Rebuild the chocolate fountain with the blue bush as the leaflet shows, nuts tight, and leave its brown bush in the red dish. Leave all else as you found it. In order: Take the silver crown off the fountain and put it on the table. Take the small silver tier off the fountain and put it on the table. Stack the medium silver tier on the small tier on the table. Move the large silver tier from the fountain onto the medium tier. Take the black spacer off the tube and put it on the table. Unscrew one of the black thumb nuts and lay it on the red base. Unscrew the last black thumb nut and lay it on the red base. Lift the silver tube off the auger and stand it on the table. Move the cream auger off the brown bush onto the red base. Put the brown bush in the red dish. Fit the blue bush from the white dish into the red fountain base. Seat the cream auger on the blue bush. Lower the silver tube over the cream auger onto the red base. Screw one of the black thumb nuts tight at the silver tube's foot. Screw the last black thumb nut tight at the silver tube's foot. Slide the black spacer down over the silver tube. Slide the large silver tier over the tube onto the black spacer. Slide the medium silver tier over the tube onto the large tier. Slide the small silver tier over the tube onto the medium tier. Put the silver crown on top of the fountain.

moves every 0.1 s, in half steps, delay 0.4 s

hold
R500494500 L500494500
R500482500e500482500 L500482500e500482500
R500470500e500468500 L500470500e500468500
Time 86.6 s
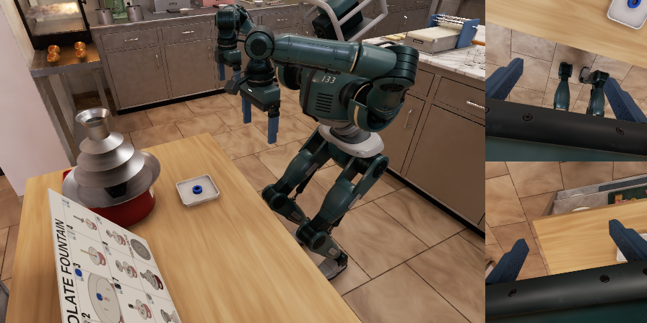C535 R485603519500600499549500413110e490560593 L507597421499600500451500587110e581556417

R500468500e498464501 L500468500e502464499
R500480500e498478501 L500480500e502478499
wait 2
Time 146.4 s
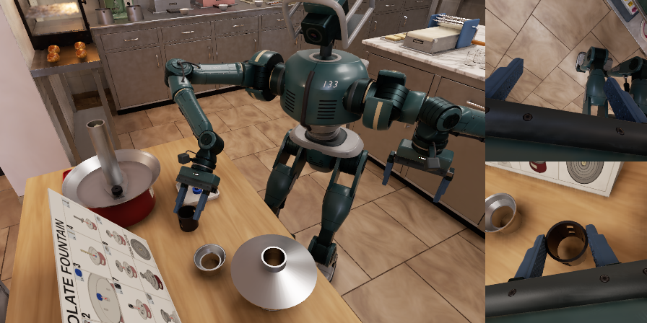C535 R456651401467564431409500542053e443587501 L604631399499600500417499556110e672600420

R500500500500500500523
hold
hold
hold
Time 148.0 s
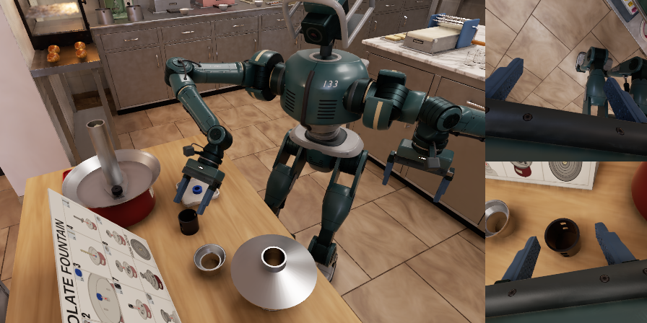C535 R456647406455565439420500560076e444584500 L604631399499600500417499556110e672600420

R466448514502540499500
R459440515502540499491
R443432513502540499500
R429434511502538499492e512472496
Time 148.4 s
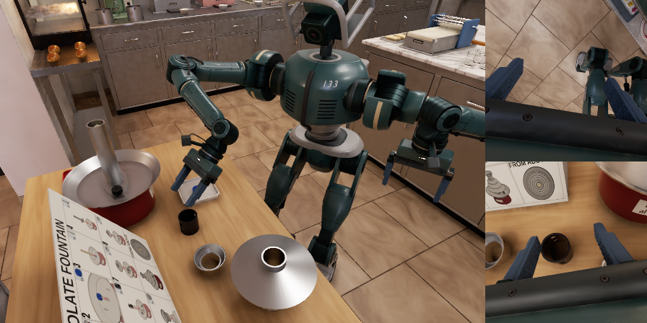C535 R452638409440567456441500581068e447581495 L604631399499600500417499556110e672600420

R421450507500536497500
R422472501502536499497
R429498494502536499500
R436516489500538500500
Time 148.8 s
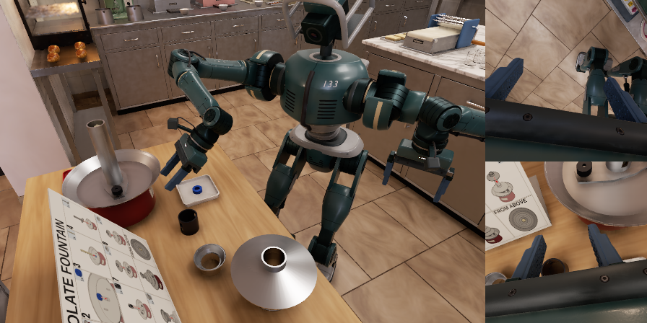C535 R442625412431568476467500594054e450576493 L604631399499600500417499556110e672600420

R447524488500538500500
R459526490500540500500
R467524492500540500500
R471520494498538501500
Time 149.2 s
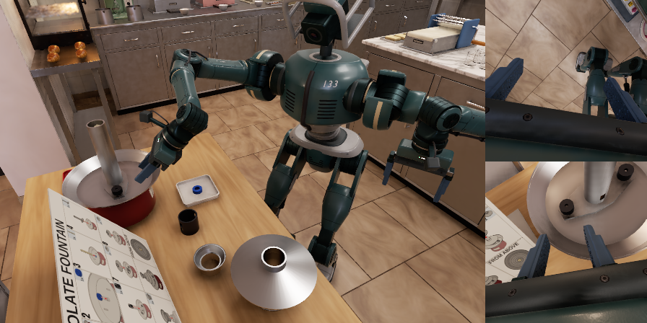C535 R426621412428570495493500600047e453575489 L604631399499600500417499556110e672600420

R474510494498534501500
R479502498499528498500
R488500501500516500500
hold
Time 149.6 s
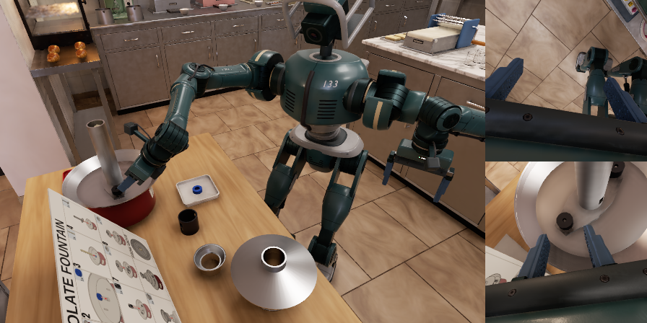C535 R417626410431570516522499597047e460582477 L604631399499600500417499556110e672600420

hold
hold
R486514505
R472528512
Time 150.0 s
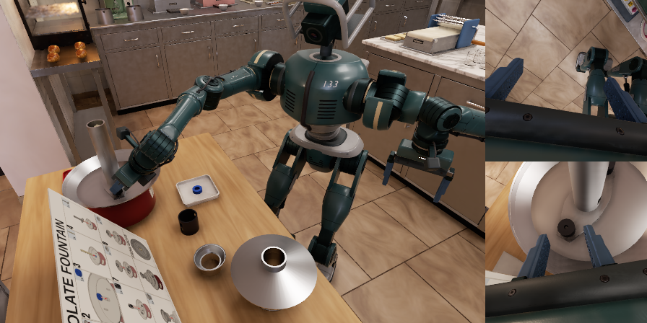C535 R414627410435571527538499592047e471588467 L604631399499600500417499556110e672600420

R466534514
R471530511
R485518506
hold
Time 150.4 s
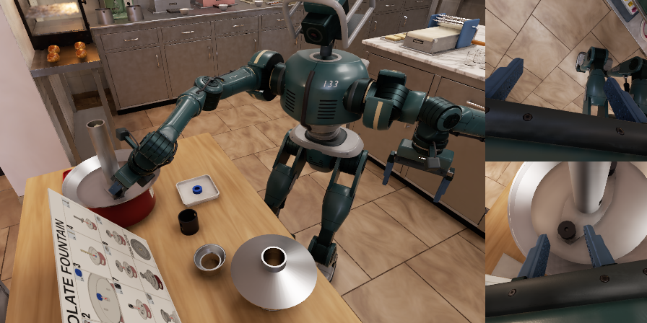C535 R412629410434570527538500592047e470589467 L604631399499600500417499556110e672600420

hold
R500500500500500500489
hold
hold
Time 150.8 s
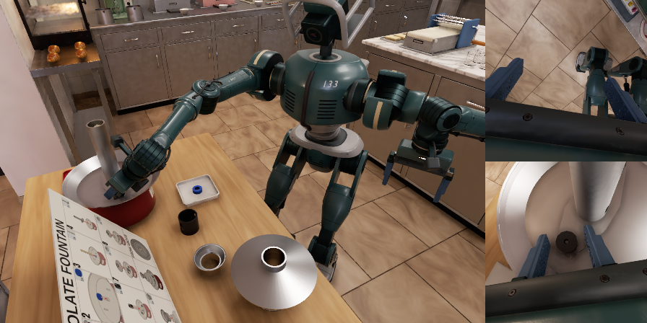C535 R407634412435570527538500592047e468592468 L604631399499600500417499556110e672600420

hold
R502500499500500500464
hold
R500500500
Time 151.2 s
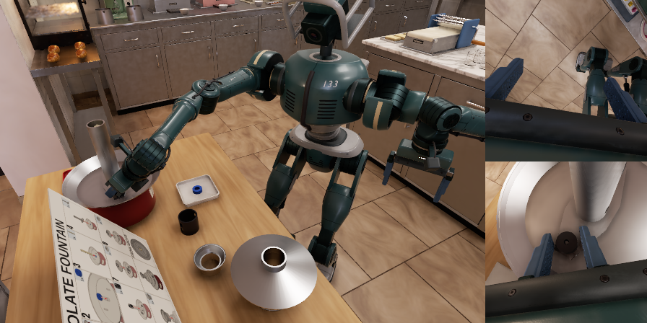C535 R407634412434570527538500592036e468592468 L604631399499600500417499556110e672600420

hold
hold
hold
R499500498500484500500
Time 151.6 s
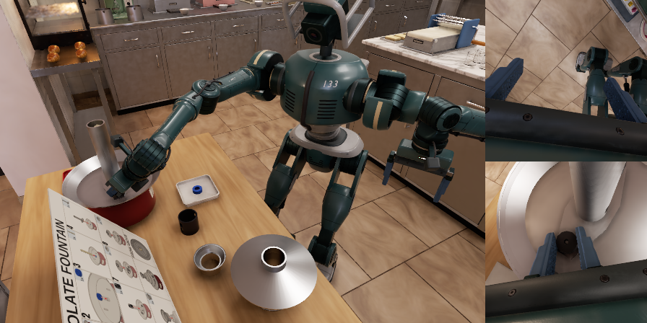C535 R407634412434570527538500592027e468592468 L604631399499600500417499556110e672600420

R499500498499468498500
R499500498499460498500
R500500497499460498500
R500500497500460500500
R500500497500460500500
R500500497499460498500
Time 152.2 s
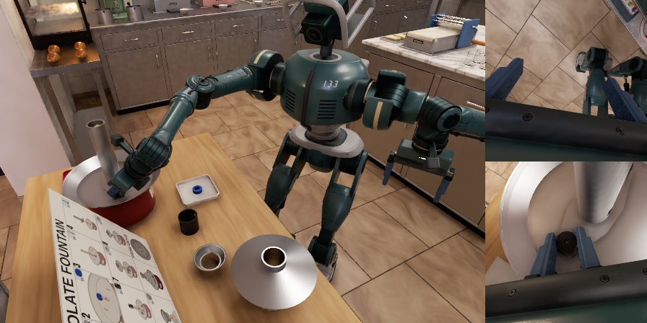C535 R407634412432570520528500596027e462589474 L604631399499600500417499556110e672600420

R502500499499462498500
R502500499500478500500
hold
hold
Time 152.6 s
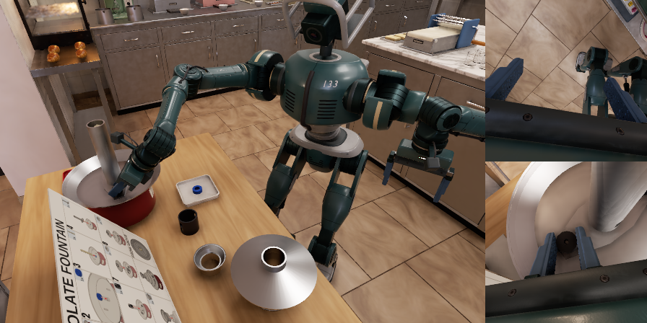C535 R407634411429570499499500600027e452585486 L604631399499600500417499556110e672600420

R501500502499500498510
R501500502500500500503
R500500503500500500500
R499500506
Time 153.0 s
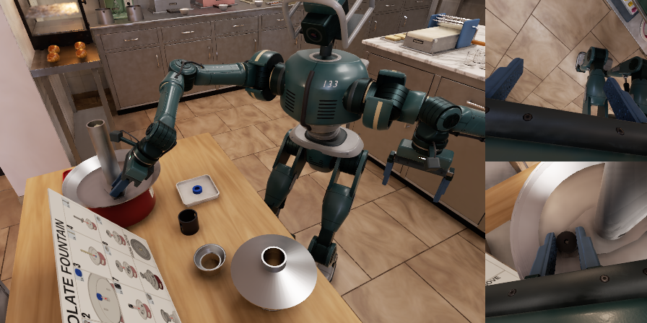C535 R407634411430570487481500598027e448584492 L604631399499600500417499556110e672600420

R509500509
R529500514
R535500507
R522500497
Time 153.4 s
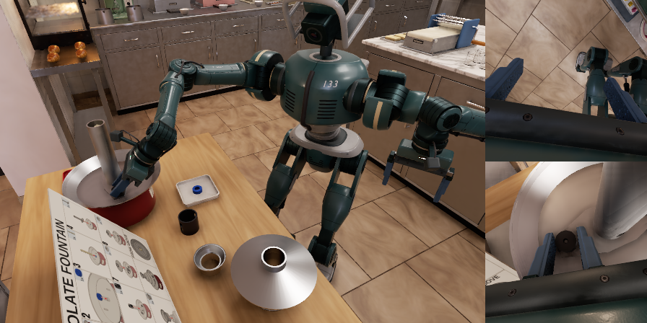C535 R407634411430571486481500598030e448584493 L604631399499600500417499556110e672600420

R484502482
R437502476
R426502486
R454502501e498500504
